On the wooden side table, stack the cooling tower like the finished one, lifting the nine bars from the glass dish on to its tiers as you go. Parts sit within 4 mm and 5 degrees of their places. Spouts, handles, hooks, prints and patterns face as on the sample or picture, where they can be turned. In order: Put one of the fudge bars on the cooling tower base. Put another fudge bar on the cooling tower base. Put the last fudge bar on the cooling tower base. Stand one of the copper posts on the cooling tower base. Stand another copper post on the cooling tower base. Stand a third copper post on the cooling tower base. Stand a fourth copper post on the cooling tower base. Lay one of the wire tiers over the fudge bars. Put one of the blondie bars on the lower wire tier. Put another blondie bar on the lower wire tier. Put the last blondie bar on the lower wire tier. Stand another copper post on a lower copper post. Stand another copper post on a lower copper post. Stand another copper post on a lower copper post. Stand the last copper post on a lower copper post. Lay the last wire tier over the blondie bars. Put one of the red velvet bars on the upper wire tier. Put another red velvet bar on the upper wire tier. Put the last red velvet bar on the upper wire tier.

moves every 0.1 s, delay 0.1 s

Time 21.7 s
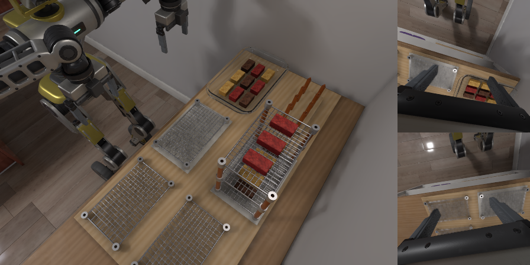C558 R427639356500600500556500583110e365595320 L476642432500600500556500583110e475599503

hold
R500497500 L500497500
R500491500e500491500 L500491500e500491500
R500484500e500483500 L500484500e500483500
R500483500e500482499 L500483500e500482500
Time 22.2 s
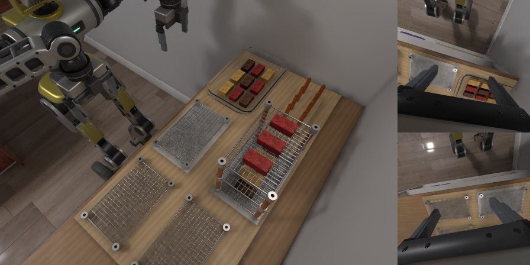C558 R427634356500600500556500583110e365591321 L476637432500600500556500583110e475595503

R500489500e500488499 L500489500e500488500
hold
hold
hold
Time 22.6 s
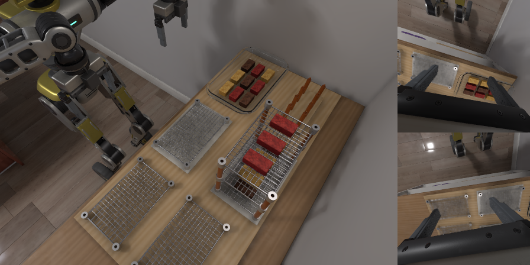C558 R427632356500600500556500583110e365588320 L476635432500600500556500583110e475592503

hold
hold
B500500504
B500500512
B500500523
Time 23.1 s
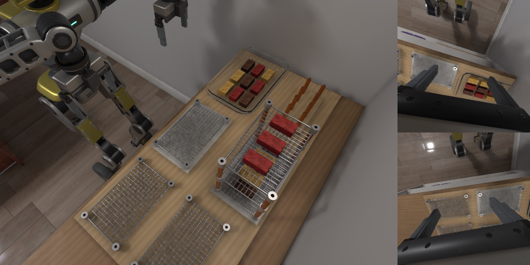C558 R428632357500600500554500584110e367588320 L476635433500600500554500584110e474592505

L500500501 B500500533
B500500542
L500500501 B500500550
R501500501 B500500557
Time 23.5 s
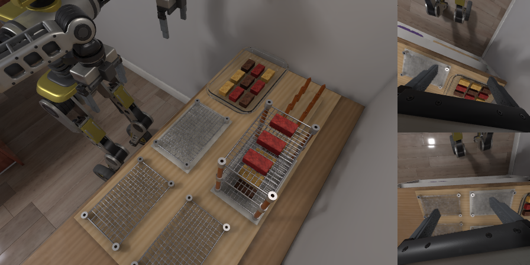C558 R438632365500600500543500590110e382588321 L476635447500600500543500590110e465592518

L500500501 B500500564
B500500569
B500500573
B500500576
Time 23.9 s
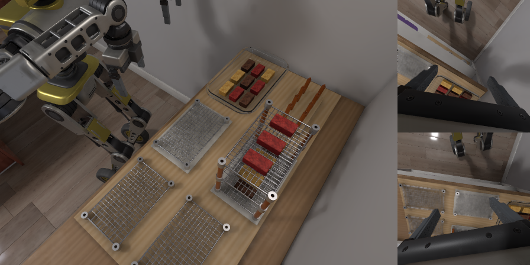C558 R452632382500600500524500597110e407588327 L472635470500600500523500597110e446593536

B500500578
B500500578
B500500577
B500500574
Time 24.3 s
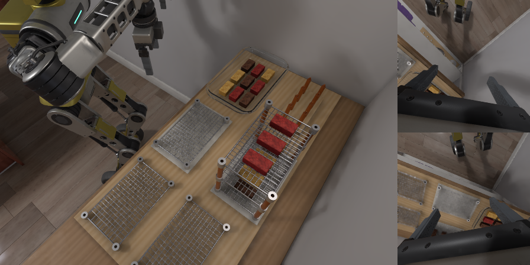C558 R464632404500600500499500600110e433588339 L461635494500600500499500600110e421593552

B500500570
B500500565
B500500559
B500500552
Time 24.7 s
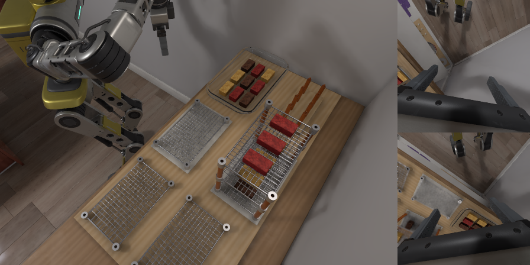C558 R469632424500600500479500598110e452588354 L448635511500600500479500598110e396593560

B500500544
R500500499 B500500534
B500500525
R500500499 L501500499 B500500515
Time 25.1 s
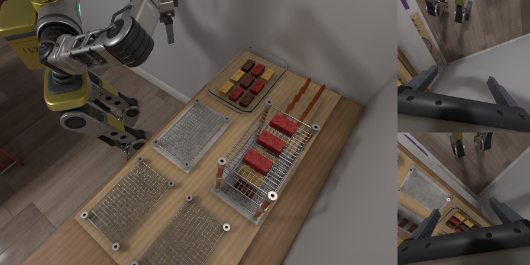C558 R470632435500600500468500595110e461588364 L440635520500600500468500595110e383593562

R500500499 B502500506
B511500500
B526500499
B537500500
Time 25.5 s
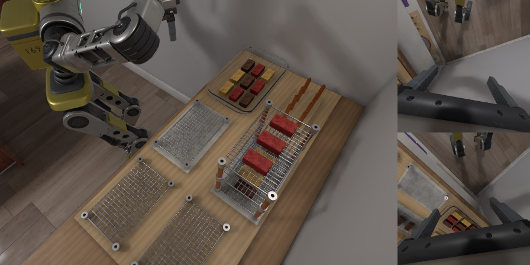C558 R474631437500600500467500595110e466588366 L443634522501600500467500594110e387592564

B539500501
B529500501
B513500500
B501500496
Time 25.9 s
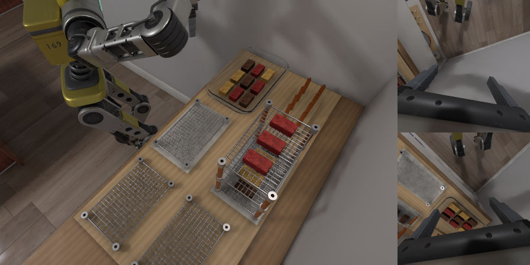C558 R488632442500600500467500594110e479588371 L457635527500600500467500594110e399592568

B499500489
B501500481
B502500473
L501500499 B503500466
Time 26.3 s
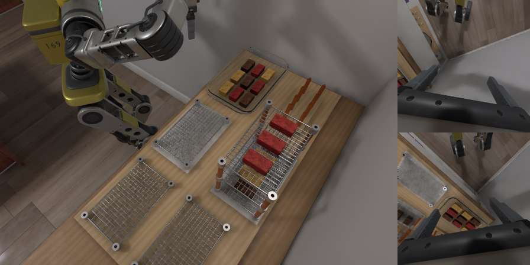C558 R487632436500600500472500596110e474588366 L461635523500600500472500596110e406592568

R499500499 B505500459
R500500499 B506500453
B506500447
B506499441
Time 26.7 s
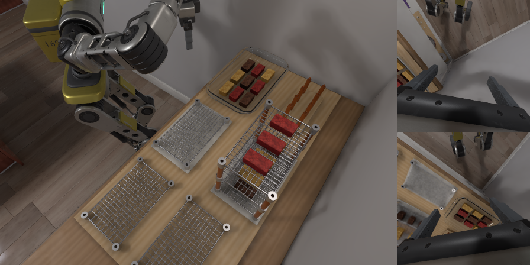C558 R487632422500600500487500599110e464588354 L473635511500600500486500599110e425592564

B507499436
L501500499 B507500431
B508500427
B508499424
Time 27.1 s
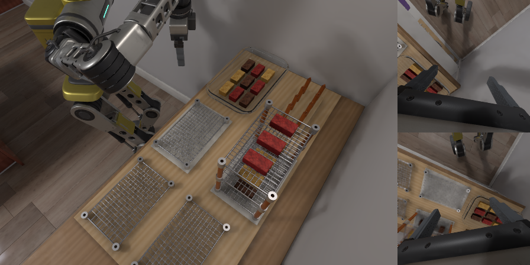C558 R482632402500600500508500600110e446588340 L489635492500600500507500600110e453592553

R500500499 B508499422
B508499420
B508500419
B509500419
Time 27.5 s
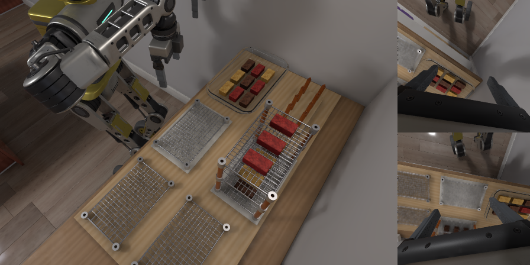C558 R472632380500600500532500595110e422588329 L500635466500600500532500595110e481592534

B509499419
B508499421
B508499423
B508500425
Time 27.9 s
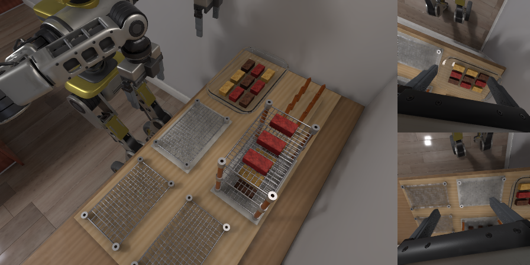C558 R460632363500600500552500586110e403588325 L506635441500600500552500586110e499592515

B507500429
B507500433
B507499438
B506499443
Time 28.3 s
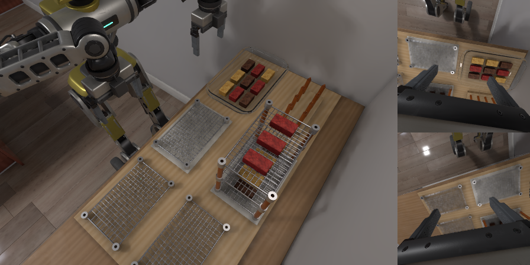C558 R442632349500600500571500571110e374588325 L505635413500600500571500571110e518592483

B505500449
B504500455
B504500461
B504500469
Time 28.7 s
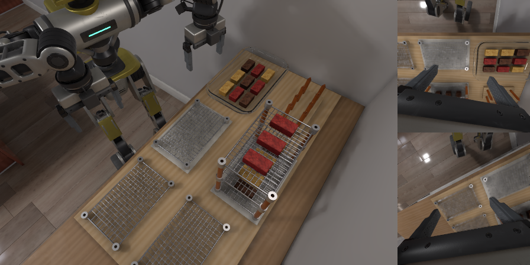C558 R429632342500600500580500560110e359588329 L501635397500600500580500560110e524592464

R501500500 L500500501 B503500476
L501500501 B501500484
R501500501 L501500501 B500500492
hold
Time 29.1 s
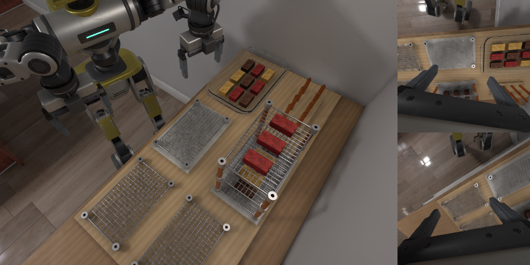C558 R425632341500600500583500555110e354588331 L499635391500600500583500556110e525592457

hold
L500500500
hold
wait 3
L501501498499501499500
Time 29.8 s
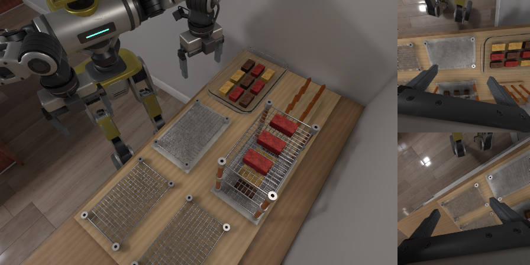C558 R425632341500600500583500555110e354588331 L499635391500600500583500556110e525592458

L503501496498501499500
L505502494497502498500
L507503491495503496500
L509503488494504495500
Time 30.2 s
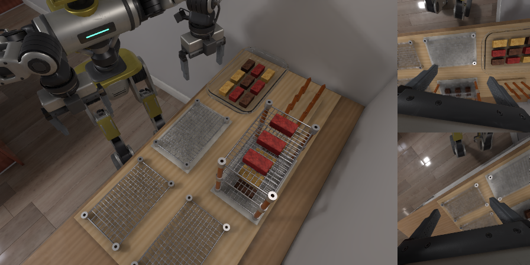C558 R425632341500600500583500555110e354588331 L501636389504600495585500553110e526593458

L511503485493505494500
L513503482491507493500
L515502481490508491500
L516501479490509490500
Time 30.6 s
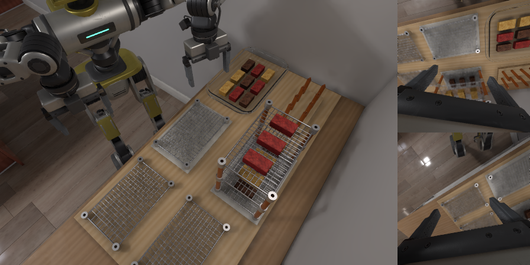C558 R425632341500600500583500555110e354588331 L506637382512598483589497546110e526594457

L517499476489511488500
L519497474488513486500
L519495473488514484500e501502502
L519492472488515482500
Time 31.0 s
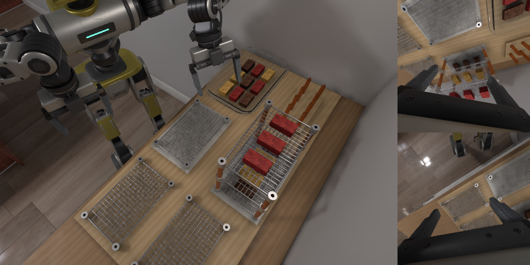C558 R425632341500600500583500555110e354588331 L515636370527588461595484528110e527596458

L518488471488516480500
L516486471488517479500
L513483472488519476500
L510480473489520473500
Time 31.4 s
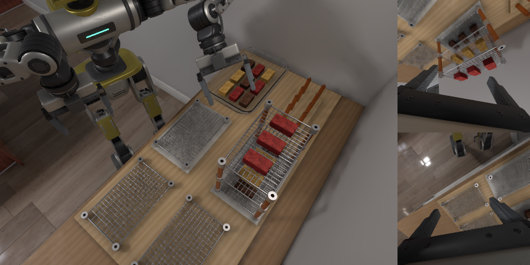C558 R425632341500600500583500555110e354588331 L522630357539567437590456508110e528598458

L506476473490521471500
L500475474490522469500
L494475477491522467500
L489474480491522464500
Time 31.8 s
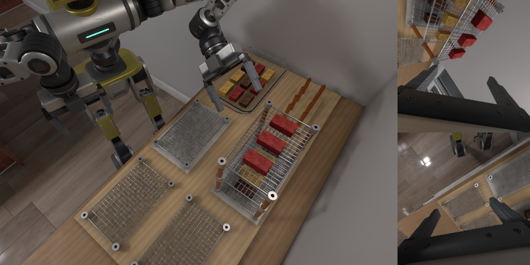C558 R425632341500600500583500555110e354588331 L522619345539537416559420492110e528601458

L483475483492522462500
L476478487493522460500e502510502
L470481490493522459500e502511502
L466485494493522459500
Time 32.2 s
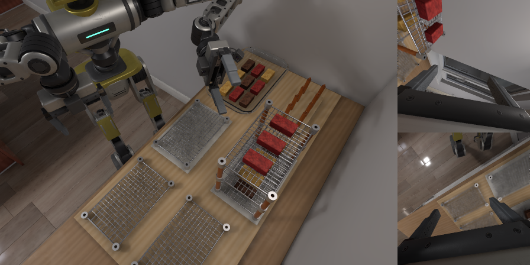C558 R425632341500600500583500555110e354588331 L511609339520507402499400492110e529604459

L468486499492522463500
L473488505493522469500
L478493510494522472500
L479498514495521471500
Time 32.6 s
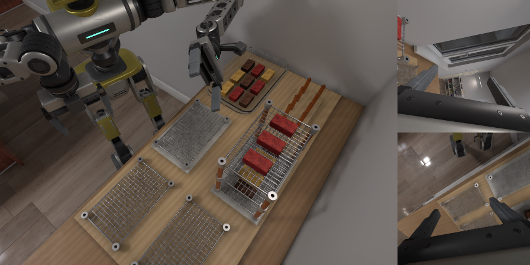C558 R425632341500600500583500555110e354588331 L499604341486494401450414512110e530608464

L480505518497520470500
L483513521499519470500
L489521523502518470500e499507515
L494528525504517470500e498506513
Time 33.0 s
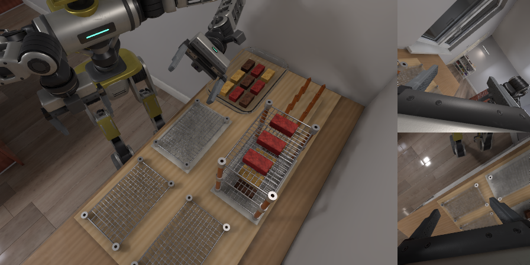C558 R425632341500600500583500555110e354588331 L492608349460502408426441531110e529611469

L501534527506516470500e498506514
L508538529508514470500e498507514
L514541531510513471500
L520542533512511473500
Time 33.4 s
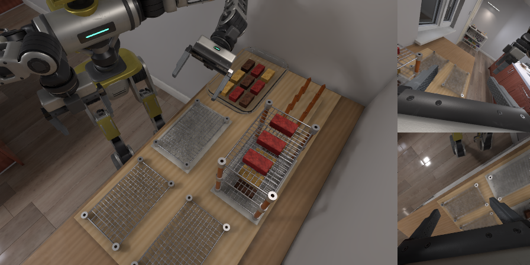C558 R425632341500600500583500555110e354588331 L495626363448537423414479547110e528614477

L525541534514510474500
L529538536515509476500e497504511
L532535538516507478500e497506510
L534532539517505480500
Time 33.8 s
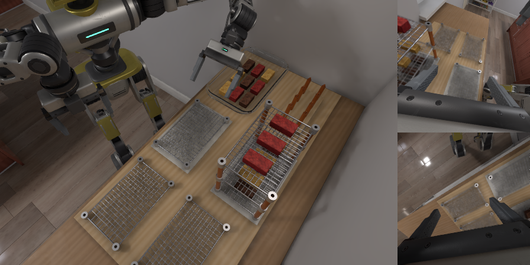C558 R425632341500600500583500555110e354588331 L508643379460570441417500556110e527616483

L534528540517505482500
L533523541517504484500
L531518540517502485500
L529514539517501487500
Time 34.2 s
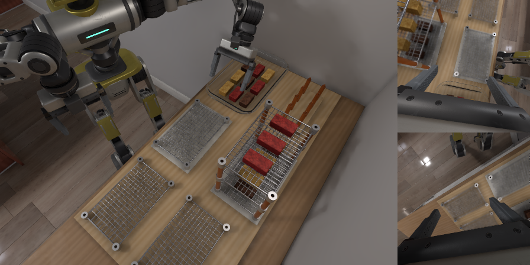C558 R425632341500600500583500555110e354588331 L524654397478590463421506561110e525617487

L527511537516501489500
L524508535514500491500
L520506532513500492500
L517504529512500493500
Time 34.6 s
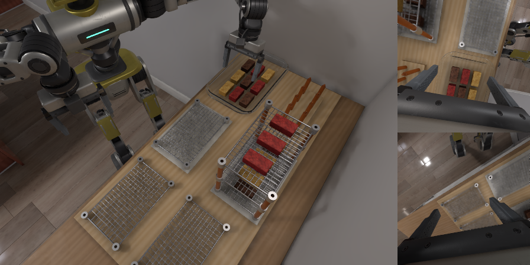C558 R425632341500600500583500555110e354588331 L535658412492598484423504563110e524617491

L515502525510499495500
L512501521509499496500
L509500516507499497500
L506500512505499498500
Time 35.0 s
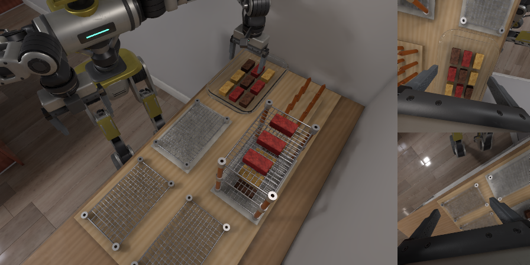C558 R425632341500600500583500555110e354588331 L540658422499600497422501562110e523617492

L503500508503500499500
L501500503501500499500
hold
hold
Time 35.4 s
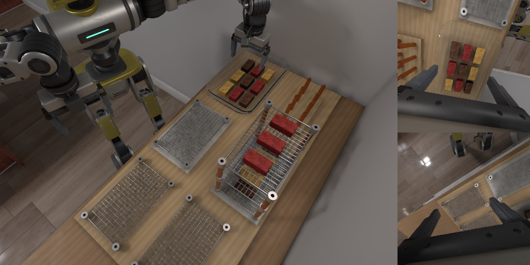C558 R425632341500600500583500555110e354588331 L541658424500600500422500562110e523618493

R497504496501506501500 L503507510
R493508492502512501460 L506515521500500500460
R491509490503515501460 L508522530500500500460
R490510489503517502460 L510526534500500500460
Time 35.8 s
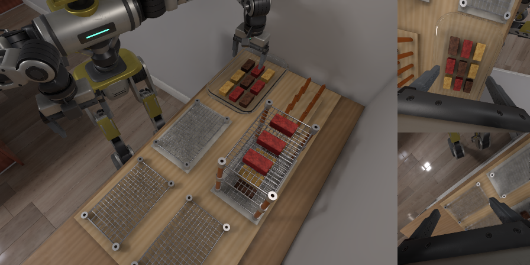C558 R422634338499600503591500542080e352590330 L544664432500600500422500562071e519619499

R489511488504518502462 L510527537500500500473
R490512487504518501500 L510527537
R490512488504518501500 L510527537
R490511488504518501500e488505501 L511527537
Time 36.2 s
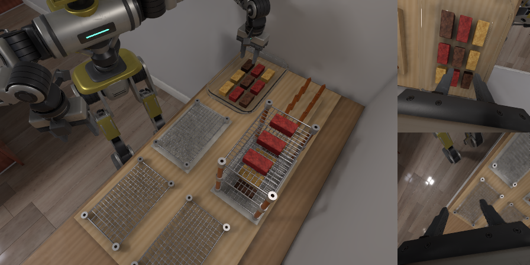C558 R418640332499600510599500515070e347594330 L549676448500600500422500562044e511621510

R490511488503518500500 L511528537501501500500e486496515
R491510488503518500500 L509529534
R491511488504518500500 L507526525500500500500
R491511488504518499500 L505522516
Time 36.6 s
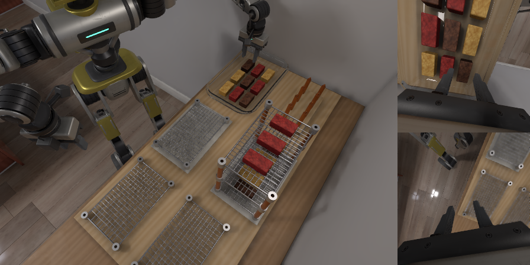C558 R414644328501599515600500491042e343596330 L552688462500600500422499563044e506619515

R490512488504518499500 L502512507
R490511487504518499500 L500504502
R491511487503518499500
R492511488503518499500
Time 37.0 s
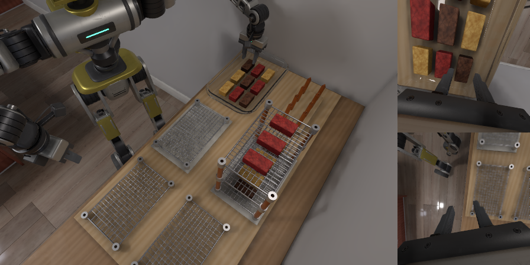C558 R409649321509598520592500460042e335601331 L553692465500600500422500563044e505619515

R492511488503517498500
R491511487503517498500
R491511487503518498500
R491511487503518497500
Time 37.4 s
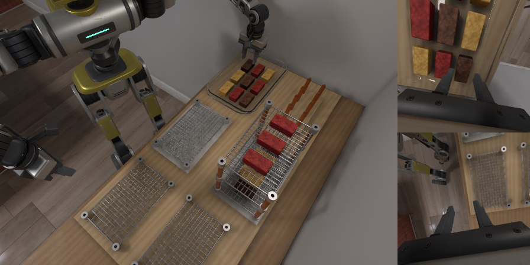C558 R405654316517596521577500437042e329605333 L553692465500600500422500563044e505619515

R492511486503518497500
R492511487503518497500e488504506
R492509488502516498500
R494507490501512498500
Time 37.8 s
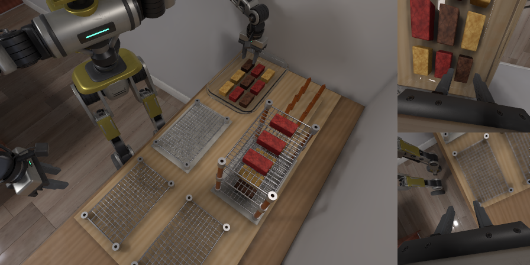C558 R401659310527594519558500418042e324608336 L553692465500600500422500563044e505619515

R497505495501507499500
hold
R500500500
hold
hold
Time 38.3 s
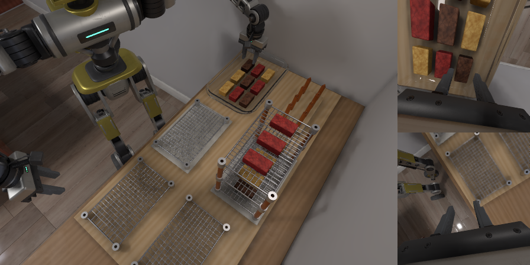C558 R400660309529594518552500415042e323609336 L553692465500600500422500563044e505619515

L501505501
L501511502
L501515501500499500500
L501517500
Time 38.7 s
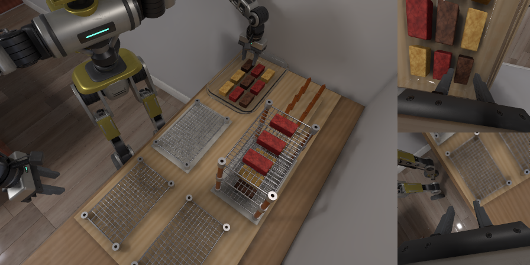C558 R400660309529594518552500415042e323609336 L554696465500600500422500562044e506619515

L500516500
L500514501
L500508500
hold
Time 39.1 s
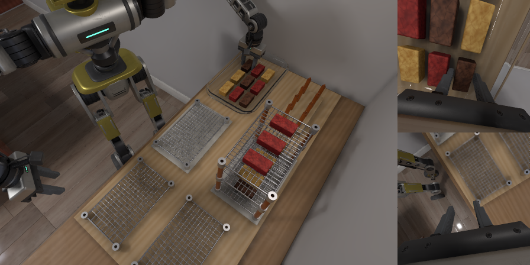C558 R401660309529594518553500415042e323609336 L554702465500600500422500562044e508619513

L500500500
L500500500500500500497
hold
L500500500500500500497
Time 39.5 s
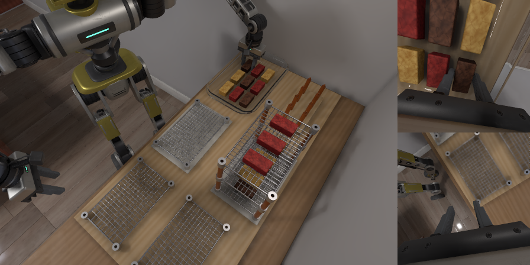C558 R401660309529594518553500415042e323609336 L554702465500600500422500562041e508619513

hold
L500500500500500500497
hold
L500500500500500500497
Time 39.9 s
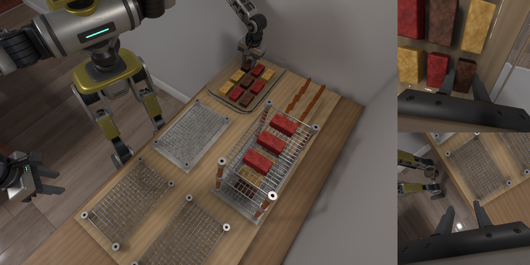C558 R400660309529594518553500415042e323609336 L554702465500600500422500562035e508619513

hold
hold
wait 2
L500500500500500500497
L500500500500500500496
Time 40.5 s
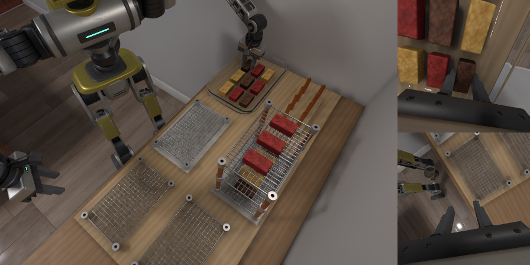C558 R400660309529594518553500415042e323609336 L554702465500600500422500562032e508619513

hold
hold
hold
L500488500
L500474500e492501508
